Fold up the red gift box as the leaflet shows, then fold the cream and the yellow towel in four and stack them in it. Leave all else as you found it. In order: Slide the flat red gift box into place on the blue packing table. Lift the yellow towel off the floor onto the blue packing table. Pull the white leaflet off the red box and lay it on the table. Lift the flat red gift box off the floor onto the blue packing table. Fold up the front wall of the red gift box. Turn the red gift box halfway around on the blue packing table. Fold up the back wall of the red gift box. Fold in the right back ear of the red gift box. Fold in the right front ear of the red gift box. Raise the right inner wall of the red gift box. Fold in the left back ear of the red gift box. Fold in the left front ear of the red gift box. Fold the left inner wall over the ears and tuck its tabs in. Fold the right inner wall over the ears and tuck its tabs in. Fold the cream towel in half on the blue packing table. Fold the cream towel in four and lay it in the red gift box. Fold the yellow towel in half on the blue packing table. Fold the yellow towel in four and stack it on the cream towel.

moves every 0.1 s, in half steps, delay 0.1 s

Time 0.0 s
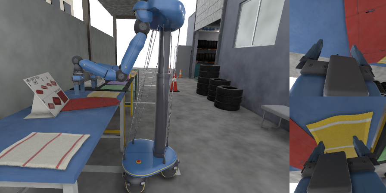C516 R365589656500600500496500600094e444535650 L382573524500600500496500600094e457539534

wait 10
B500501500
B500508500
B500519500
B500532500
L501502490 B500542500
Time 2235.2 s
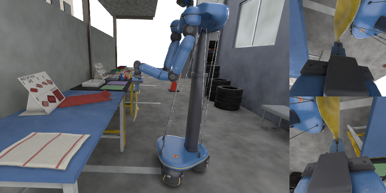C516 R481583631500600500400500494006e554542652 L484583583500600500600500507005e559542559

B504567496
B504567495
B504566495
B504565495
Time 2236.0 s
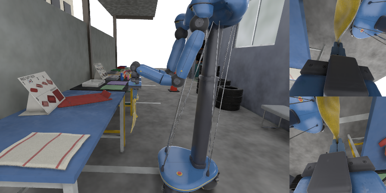C516 R481583576500600500400500496006e555542595 L482583527500600500600500504005e557542502

B504557496
B503554496
B503552496
B503548496
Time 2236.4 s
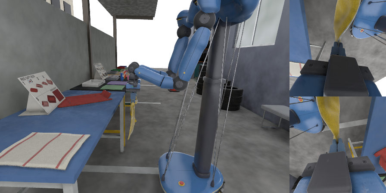C516 R480583552500600500400500498006e554542572 L481583504500600500600500503005e555542478

B503545497
B502542497
B502538498
B502534498
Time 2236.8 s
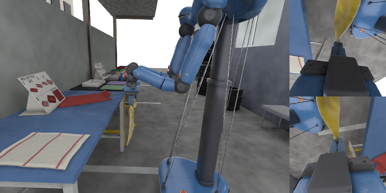C516 R479583534500600500400500499006e554542553 L480583485500600500600500502005e554542459

B502530498
B502526498
B502522498
B501517499
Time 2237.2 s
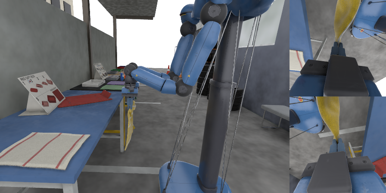C516 R479583522500600500400500499006e554542541 L479583473500600500600500501005e553542448

B500513499
B500508499
hold
hold
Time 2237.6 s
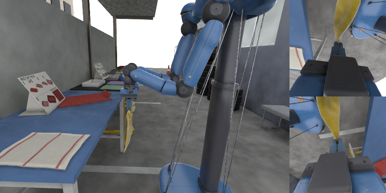C516 R479583517500600501400500500006e554542538 L479583468500600500600500501005e553542444

hold
hold
hold
hold
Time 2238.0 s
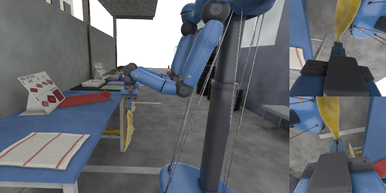C516 R479583518500600500400500500006e554542538 L479583469500600500600500501005e553542444

hold
hold
hold
hold
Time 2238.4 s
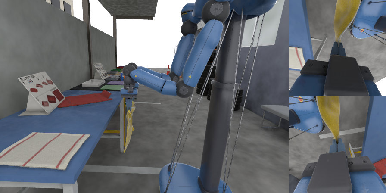C516 R479583517500600500400500500006e554542538 L479583469500600500600500501005e553542444

hold
hold
hold
hold
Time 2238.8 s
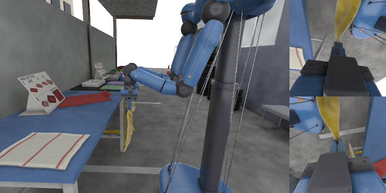C516 R479583517500600500400500500006e554542538 L479583469500600500600500501005e553542444

hold
R500496500 L500496500
R500484500e500484500 L500484500e500484500
R500466500e500466500 L500466500e500466500
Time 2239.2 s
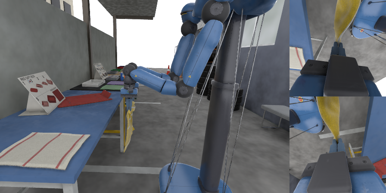C516 R479581517500600500400500500006e554541538 L479582469500600500600500501005e553541444

R500454500e500458500 L500454500e500458500
R503450501e497458499 L503450501e498458501
R503452501e500458500 L503452501e498458501
R500456500e500458500 L500456500e500458500
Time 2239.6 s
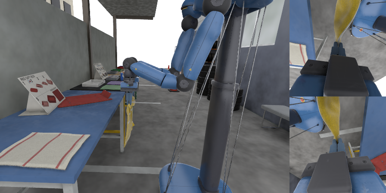C516 R479571517500600500400500500006e553532538 L479571469500600500600500501005e553532444

R500460500e500458500 L500460500e500458500
R500460500e500458500 L500460500e500458500
R500468500e503460501 L500468500e502460499
R500482500e503472501 L500484500e502472499
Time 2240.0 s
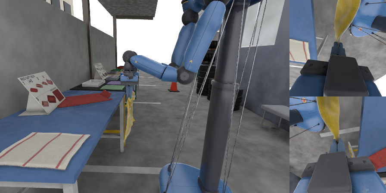C516 R479562517500600500400500500006e553523538 L479562469500600500600500501005e553522444

hold
hold
hold
hold
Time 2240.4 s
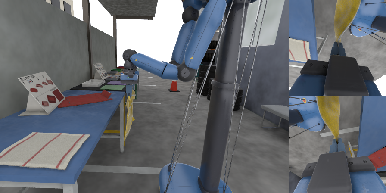C516 R479562517500600500400500500006e554521538 L479562469500600500600500501005e553521444

hold
hold
R497492499500500504500 L497490499500500504500
R493486500499500510500 L493484500499500510500
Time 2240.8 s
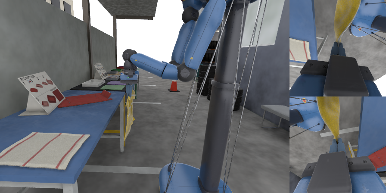C516 R478561517499600500400499500006e554521538 L479561469499600500600501501005e553521444

R488478500499500513500 L489478498499500513500
R485470502499500517500 L485470498499500517500
R479462501499500524500 L480462498499500524500
R476456499498500527500 L477456498498500527500
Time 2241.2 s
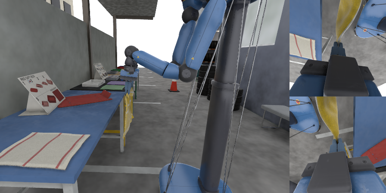C516 R475555518485599499401485500006e556522538 L475555469485599499599515501005e556522444

R476452499499500529500 L476452499499500529500
R475452502499500529500 L473452498498500530500
R475452502499500529500 L475452497498500530500
R472452501499502529500 L475452497499500529500
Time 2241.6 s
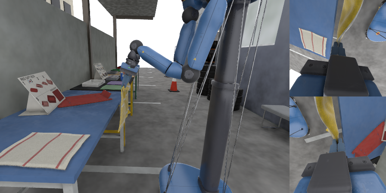C516 R469545518464593499407464500006e560523539 L469545468464593498593536501004e559523443

R474452500498500530500 L473452498499500529500
R475452502499500529500 L475452497499500529500
R479458501499500524500 L480458498499500524500
R483466499498500520500 L483464499499500522500
